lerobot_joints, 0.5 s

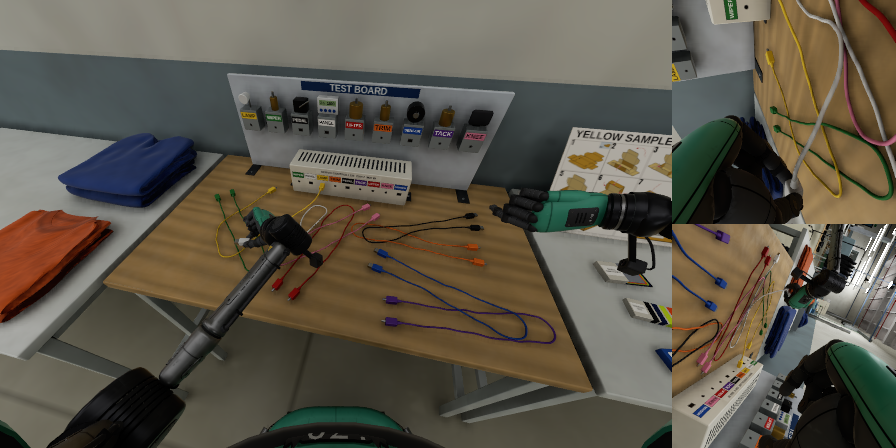R joints -4 55 19 98 119 -69 -147, 484 -360 230, 88 30 -38, -34 94 -6, 25, tips 15 19 125, 15 75 126, 6 43 74, -10 40 66, -21 39 59. L joints 21 12 -34 99 -37 -92 4, 504 224 91, -1 80 -61, -100 4 7, 2, tips 16 -35 124, 16 -60 125, 6 -45 63, -10 -43 56, -22 -42 51. Torso joints 312. Base. Head 0 43. Camera 108 0 569, 69 0 -73, 0 -100 0
{"right_j1.pos": -4.4, "right_j2.pos": 54.8, "right_j3.pos": 18.9, "right_j4.pos": 98.1, "right_j5.pos": 119.1, "right_j6.pos": -69.3, "right_j7.pos": -147.1, "right_grip.pos": 26, "right_thumb_x.pos": 15.2, "right_thumb_y.pos": 19.1, "right_thumb_z.pos": 124.6, "right_index_x.pos": 15.2, "right_index_y.pos": 75.0, "right_index_z.pos": 125.7, "right_middle_x.pos": 5.9, "right_middle_y.pos": 43.2, "right_middle_z.pos": 74.4, "right_ring_x.pos": -9.8, "right_ring_y.pos": 40.4, "right_ring_z.pos": 66.3, "right_little_x.pos": -21.4, "right_little_y.pos": 38.6, "right_little_z.pos": 59.3, "left_j1.pos": 20.9, "left_j2.pos": 12.4, "left_j3.pos": -34.1, "left_j4.pos": 98.6, "left_j5.pos": -37.0, "left_j6.pos": -91.9, "left_j7.pos": 3.8, "left_grip.pos": 2, "left_thumb_x.pos": 16.2, "left_thumb_y.pos": -35.3, "left_thumb_z.pos": 123.6, "left_index_x.pos": 15.7, "left_index_y.pos": -59.6, "left_index_z.pos": 124.9, "left_middle_x.pos": 6.5, "left_middle_y.pos": -44.7, "left_middle_z.pos": 63.1, "left_ring_x.pos": -10.2, "left_ring_y.pos": -43.1, "left_ring_z.pos": 55.8, "left_little_x.pos": -21.7, "left_little_y.pos": -41.7, "left_little_z.pos": 51.0, "t1.pos": 312.4, "forward.pos": 0.0, "left.pos": 0.0, "turn_left.pos": 0.0, "pan.pos": 0.0, "tilt.pos": 43.1}

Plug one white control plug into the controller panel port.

{"right_j1.pos": -4.4, "right_j2.pos": 54.8, "right_j3.pos": 18.9, "right_j4.pos": 98.1, "right_j5.pos": 119.1, "right_j6.pos": -69.3, "right_j7.pos": -147.1, "right_grip.pos": 26, "right_thumb_x.pos": 15.2, "right_thumb_y.pos": 19.0, "right_thumb_z.pos": 124.6, "right_index_x.pos": 15.3, "right_index_y.pos": 75.0, "right_index_z.pos": 125.3, "right_middle_x.pos": 5.8, "right_middle_y.pos": 43.3, "right_middle_z.pos": 73.7, "right_ring_x.pos": -9.8, "right_ring_y.pos": 40.4, "right_ring_z.pos": 66.4, "right_little_x.pos": -21.2, "right_little_y.pos": 38.6, "right_little_z.pos": 59.4, "left_j1.pos": 19.0, "left_j2.pos": 19.7, "left_j3.pos": -35.3, "left_j4.pos": 105.1, "left_j5.pos": -25.1, "left_j6.pos": -76.9, "left_j7.pos": -6.4, "left_grip.pos": 0, "left_thumb_x.pos": 20.0, "left_thumb_y.pos": -67.3, "left_thumb_z.pos": 108.2, "left_index_x.pos": 22.6, "left_index_y.pos": -26.7, "left_index_z.pos": 107.0, "left_middle_x.pos": 6.4, "left_middle_y.pos": -44.9, "left_middle_z.pos": 63.2, "left_ring_x.pos": -10.4, "left_ring_y.pos": -43.1, "left_ring_z.pos": 55.8, "left_little_x.pos": -21.1, "left_little_y.pos": -40.8, "left_little_z.pos": 51.7, "t1.pos": 312.4, "forward.pos": -0.1, "left.pos": -0.1, "turn_left.pos": 0.0, "pan.pos": 0.0, "tilt.pos": 43.1}
